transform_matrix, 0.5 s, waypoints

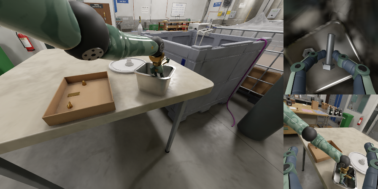R 398 -53 424, -18 98 -9, 93 20 32, 83, tips 0 -50 96, 0 49 97. L 545 141 47, 31 -12 -94, -55 -83 -8, 5, tips 0 7 96, 0 -9 96. Camera 111 36 292, 72 34 -61, 42 -91 0
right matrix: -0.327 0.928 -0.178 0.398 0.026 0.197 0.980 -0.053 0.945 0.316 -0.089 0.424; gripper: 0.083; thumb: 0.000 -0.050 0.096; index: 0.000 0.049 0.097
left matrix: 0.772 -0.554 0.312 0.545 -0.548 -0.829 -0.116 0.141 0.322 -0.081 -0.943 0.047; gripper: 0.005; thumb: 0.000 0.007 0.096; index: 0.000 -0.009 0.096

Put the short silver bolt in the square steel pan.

right matrix: -0.328 0.928 -0.178 0.398 0.026 0.197 0.980 -0.053 0.944 0.317 -0.089 0.424
left matrix: 0.780 -0.543 0.312 0.545 -0.538 -0.836 -0.112 0.141 0.321 -0.080 -0.944 0.021; gripper: 0.007; thumb: 0.000 0.009 0.096; index: 0.000 -0.012 0.096
